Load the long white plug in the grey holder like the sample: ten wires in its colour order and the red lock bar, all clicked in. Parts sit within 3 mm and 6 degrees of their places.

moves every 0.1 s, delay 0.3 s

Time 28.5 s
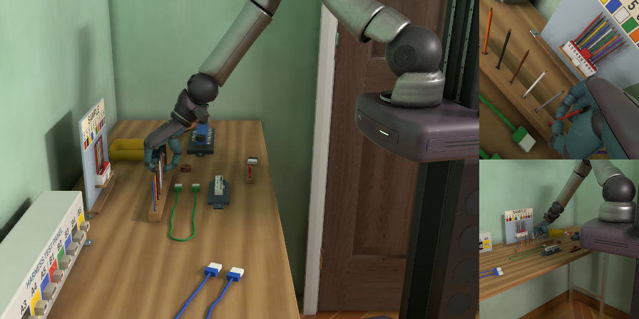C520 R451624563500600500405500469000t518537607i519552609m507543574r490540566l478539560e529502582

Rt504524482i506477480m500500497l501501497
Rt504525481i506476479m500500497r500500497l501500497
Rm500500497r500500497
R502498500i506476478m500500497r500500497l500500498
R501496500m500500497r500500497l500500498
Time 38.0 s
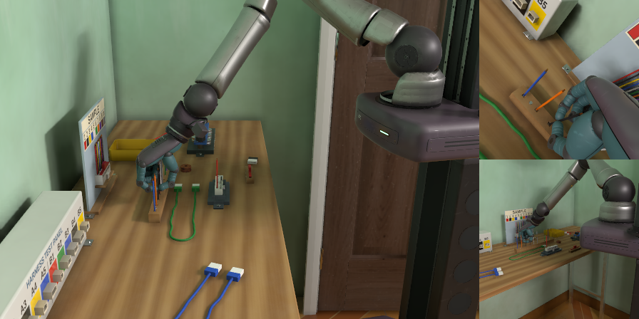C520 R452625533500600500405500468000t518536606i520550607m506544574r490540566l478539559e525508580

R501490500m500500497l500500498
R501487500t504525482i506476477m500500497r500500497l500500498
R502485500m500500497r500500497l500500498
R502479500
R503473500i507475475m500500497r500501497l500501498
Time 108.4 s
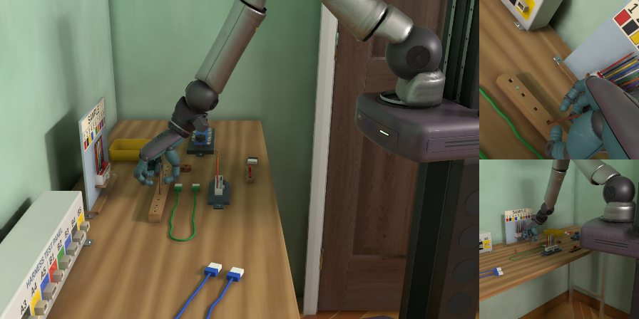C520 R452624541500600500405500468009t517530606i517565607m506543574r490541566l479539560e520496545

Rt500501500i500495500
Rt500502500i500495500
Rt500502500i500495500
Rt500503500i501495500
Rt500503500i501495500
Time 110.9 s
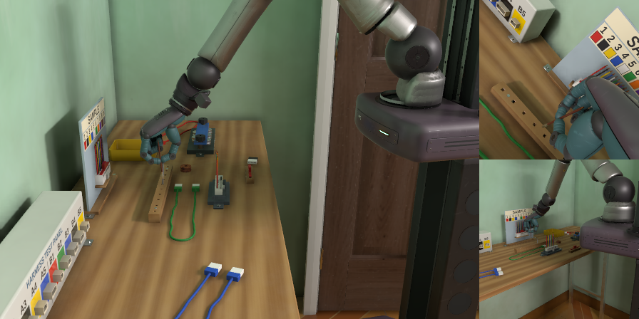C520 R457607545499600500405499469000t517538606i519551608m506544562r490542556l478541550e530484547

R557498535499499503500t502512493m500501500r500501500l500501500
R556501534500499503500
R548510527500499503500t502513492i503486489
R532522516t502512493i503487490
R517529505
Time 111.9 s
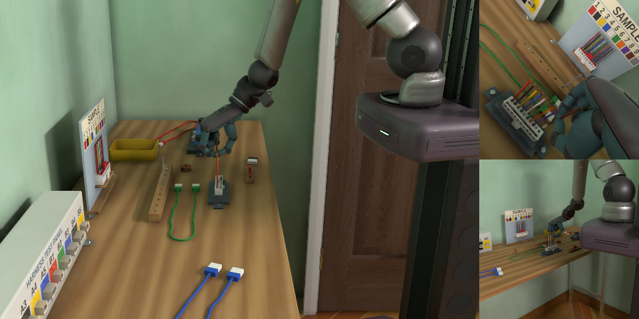C520 R485615560493600499406493467000t517538606i519551608m506545562r490543555l478542550e534482556

R501500500
hold
hold
R501500501498500500500
R501501501497500500500
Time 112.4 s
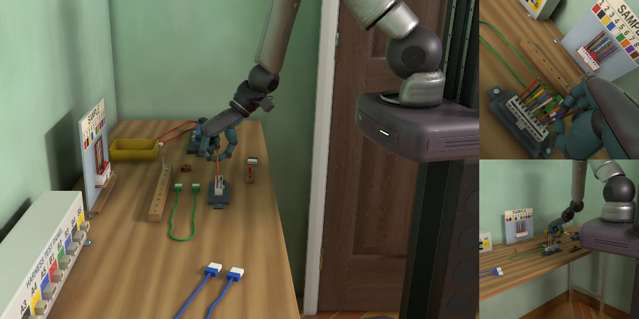C520 R485616559493600499406493467000t517538606i519551608m506545562r490543555l478542550e533482556

R501503502
R501505501
R501506500
R501506500
R501504500
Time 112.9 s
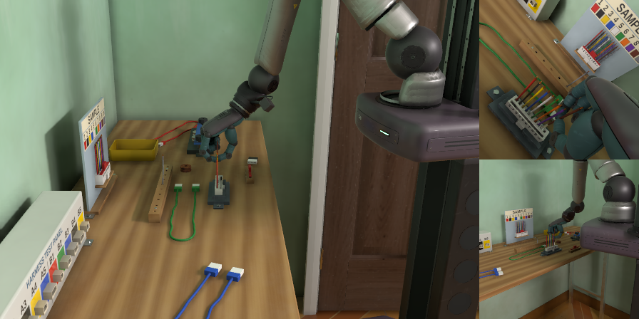C520 R485617560493600497406492467000t517538606i519551608m506545562r490543555l478542550e532483557

hold
hold
hold
R501504500
R501507500
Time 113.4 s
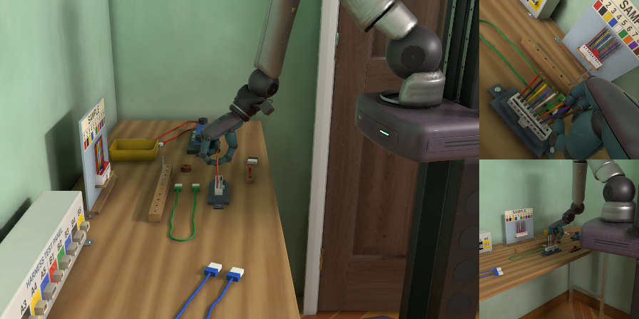C520 R485618560493600497406492467000t517538606i519551608m506545562r490543555l478542550e531485557

R501510500e494508505
R501510500
R501512500
R501513500
R501512500
R501510500t502515491i503486489
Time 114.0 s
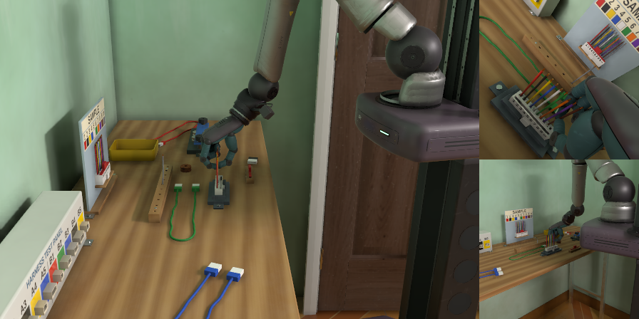C520 R485622560493600497406492467000t517538606i519551608m506545562r490543555l478542550e529488559

Rt503517489i504484487
R502507499t503520488i504482486
Rt504522485i505480483
Rt504524483i505478481
R502506499500500499500t505526481i506477480
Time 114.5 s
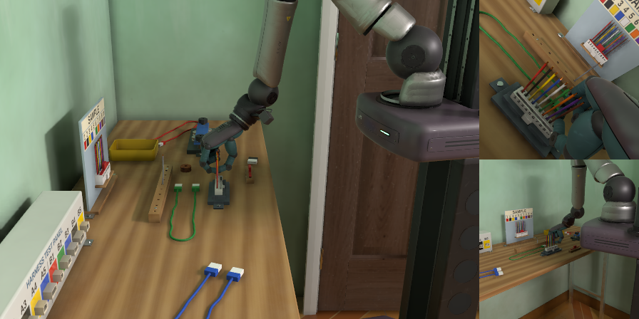C520 R485624560493600496406492467000t517538605i519550607m506545562r490543555l478542550e527490559

hold
hold
hold
R502503499t502514492i503487491
R502501499t500499500i500499500
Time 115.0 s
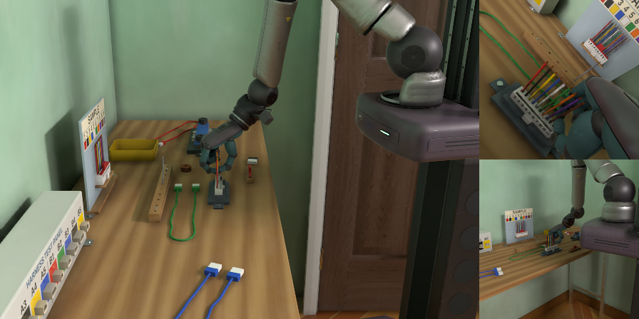C520 R485624560493600496406492467000t517538605i519551607m506545562r490543555l478542550e527490559

Rt500498500i500502500
R502500500t500499500i500501500
R501493502t500498500i499503500
R500484505t500495501i499504500
R499471506t500487501i498515500m500500503r500499504l500498503
R498460504t500490502m500500505l501497504
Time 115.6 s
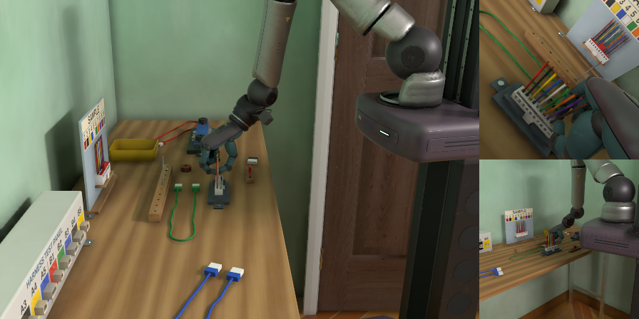C520 R485624560494600496406493467000t517537605i519552607m506545562r490543555l478542550e527490559

R490454500t500495500m500497508r500498507l500498504
R479455496501501499500m500498508r500499503l501498504
R461468493501501498500m500499507l501499505
R448484490502501497500r500500502
R439495489502501496500r500501503l500501503
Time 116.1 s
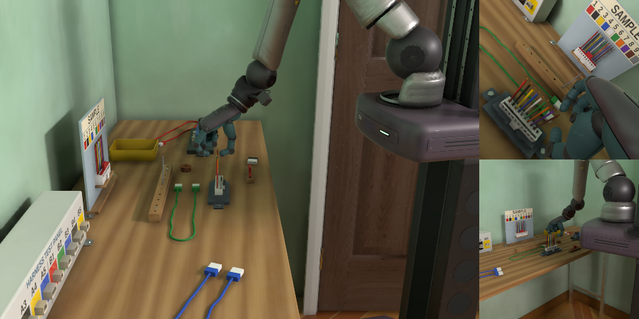C520 R481608561494600497406493467013t517527606i517567607m506543571r490541562l478539556e537479557

R437503488502501496500r500500502l500500501
R443514490502501497500r500500502l500500501
R455527491
R472538495501501499500
R486542497r500499501
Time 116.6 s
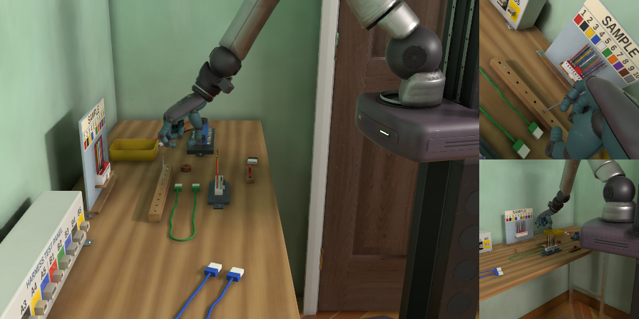C520 R459607557499600499405499468013t517527606i517567607m506543574r490541564l478539559e531483552

R496536499
R500528500
R501516500
hold
hold
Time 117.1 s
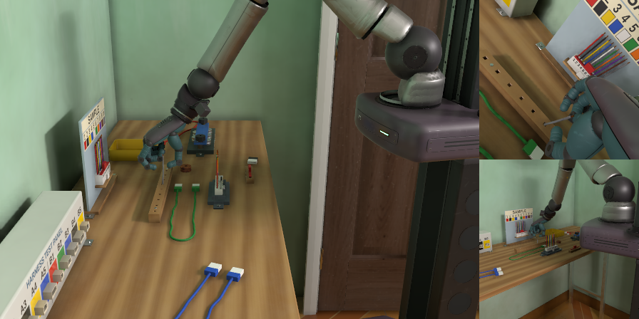C520 R452622555501600500405500468013t517527606i517567607m506543574r490540566l479539560e522495554

hold
hold
R500500501t500505500i500496500
R500501501
R500501501i500496500
Ri500496500
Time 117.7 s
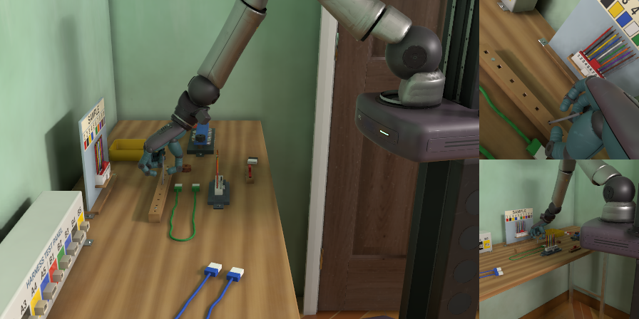C520 R452624555500600500405500469012t517528606i517567607m506543574r490540566l479539560e521497555

Ri500496500
Rt500497500i500496500
Rt500496500i500495500
hold
Ri500495500
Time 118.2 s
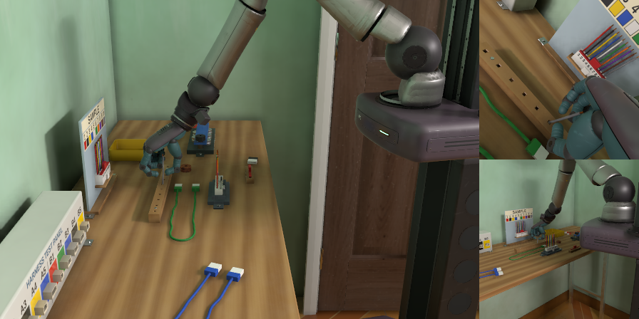C520 R452625556500600500405500469005t517532606i518561607m506543574r490540566l479539560e520497555

Ri500495500
hold
Ri500499500
Rt501508497i501494496m500500499r500500499l500501499
Rt500504500i500497500m500500501r500501500l501500500
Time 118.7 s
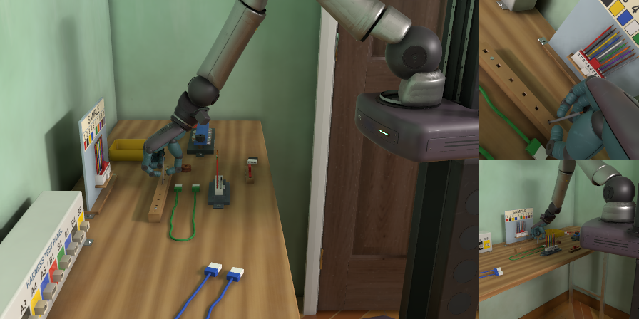C520 R452625556500600500405500469005t517528606i519554608m506543574r490540566l479539560e520497555

Rt500504500m500500501
Rt500503501i500502501r500500501
Rt500504501i500502500
Rt500504500
Rt500505500
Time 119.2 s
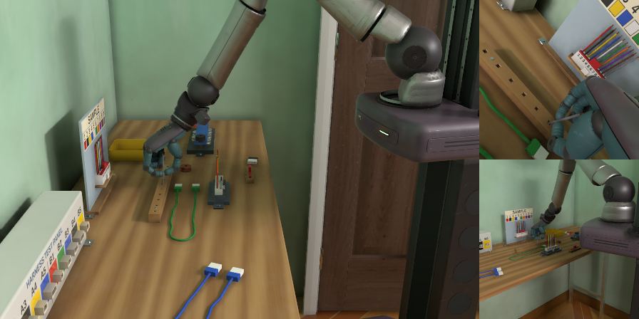C520 R452625556500600500405500469000t517534606i519552608m507543574r490541566l479539560e520497555

Rt500505500
Rt501506497i501494497m500500499r500500499l500500499
Rt502515490i503484489m500500497r500500497l500500498
Rt504523481i505477480l500500497
Rt504524481i506476479m500500497r500500497
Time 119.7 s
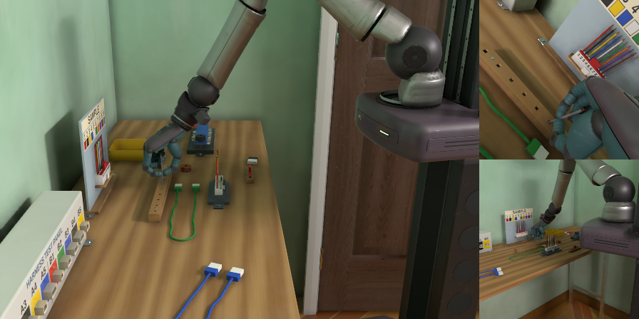C520 R452625556500600500405500469000t517539606i519553608m507543574r490540566l479539559e520497555

Ri506475479m500500497r500500497l501501497
R501499500t504524481m500500497r500500497
R500497500i506475478m500500497r500500497l501501498
R500494500t505524480m500500497r500500497l500500498
R500491500
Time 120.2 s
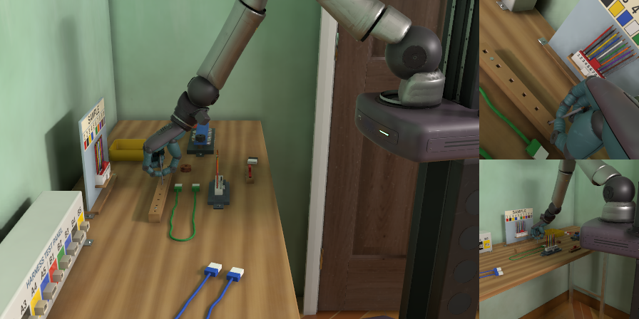C520 R452624556500600500405500469000t517540606i519553608m507544570r490540561l479540555e520497555

R500488500m500500497r500501497l500500498
R500486499
R500482499m500500497l500501498
R501472499
R505464501m500501498r499501499
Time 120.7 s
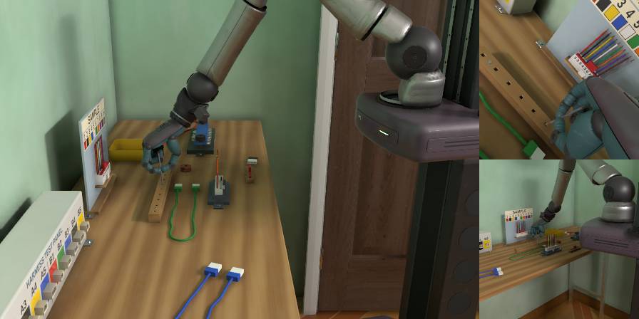C520 R451621556500600500405500469000t517540606i519553608m507544565r490541557l479540553e522495554

R520462504499500501500
R537467509499500502500r499501499l500501499
R554477514498500503500
R564487516497499503500
R569495517497499503500r500501500
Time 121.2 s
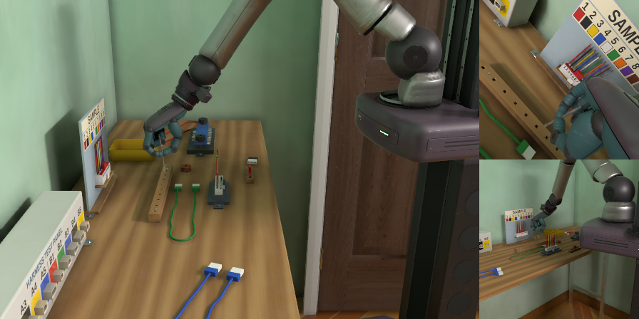C520 R456609557499600499405499469000t517540606i519553608m507545563r490542556l478541551e529485553

R567501516497499503500
R552515511
R534526504498500502500
R518530497
R508525494
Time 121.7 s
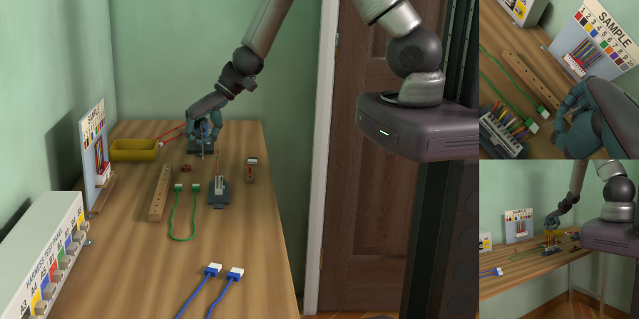C520 R482608563494600496406493468000t517540606i519553608m507545563r490542556l478542551e540477560

R504515495
hold
hold
hold
hold
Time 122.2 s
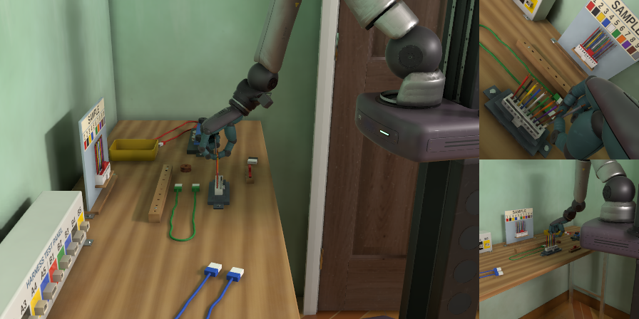C520 R485616561494600495406492468000t517540606i519553608m507545563r490543556l478542551e535483562

R502500499501500500500
R503502499502500501500
R504503499503500501500
R503505500502500501500
R502505500
R501506500
R501505500
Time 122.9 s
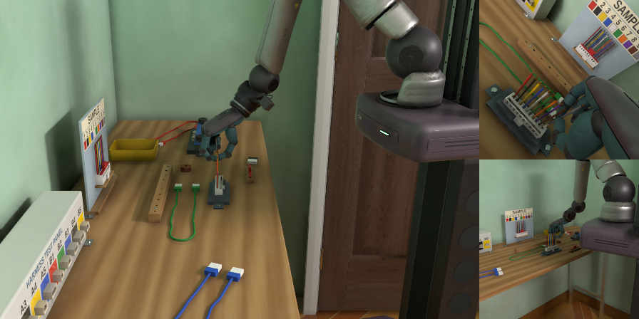C520 R486617561493600497406492468000t517540606i519553608m507545563r490543556l478542551e534483561

Rt504524481i506475476
hold
hold
R501500500
R500504500
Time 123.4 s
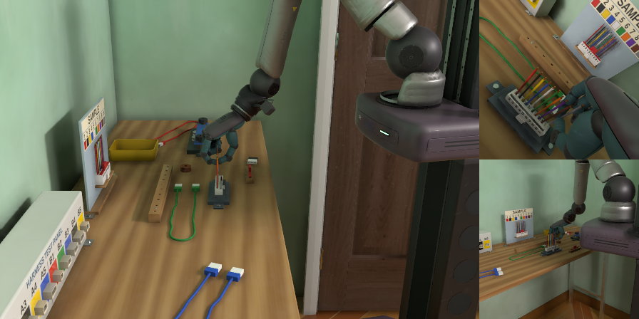C520 R486619561493600497406492468000t517540606i519553608m507545563r490543556l478542551e533485561

R500507500
R501509500
R501510500
R501512500
R501514500
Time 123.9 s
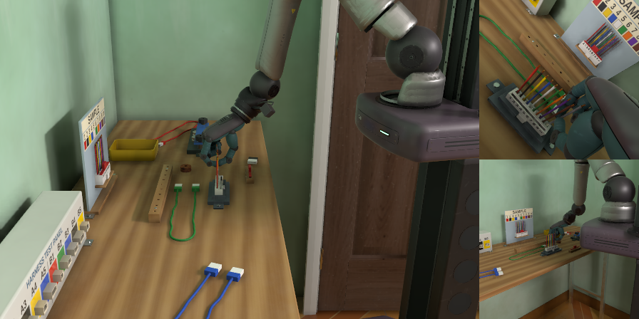C520 R486621561493600497406492468000t517540606i519553608m507545563r490543556l478542551e531486562

R502513500
R501514500t504523483i506475478
Rt505524482i506475481
hold
R502510499
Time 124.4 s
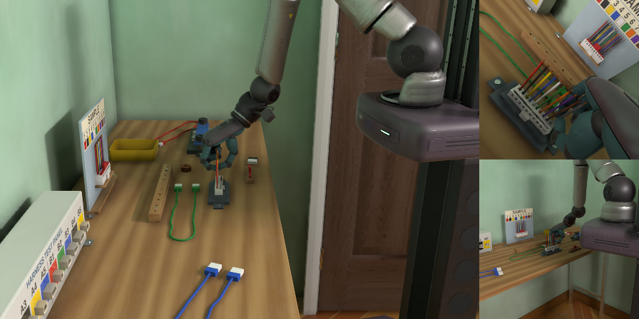C520 R485623561492600497406491468000t517541604i519554606m507545563r490543556l478542551e529489562

hold
hold
Rt504522485i506474479
R502504496t502512493i503485491
R502502496t500499500i500499500
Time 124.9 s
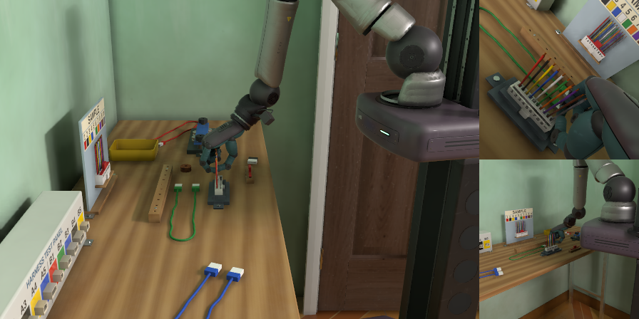C520 R485625562492600497406491468000t517542603i519554608m507545563r490543556l478542551e528490562

R502501496t500498500i500502500
Rt500496500i499504500
R501496499t501492502i499509500m500499503r500499502l500499501
R500487504t501490502i499508499m500499506r500499504l501498505
R499474507t500493503i499505500m500499508l500499504
R500459506t500497501i500501500r500499506l501498504
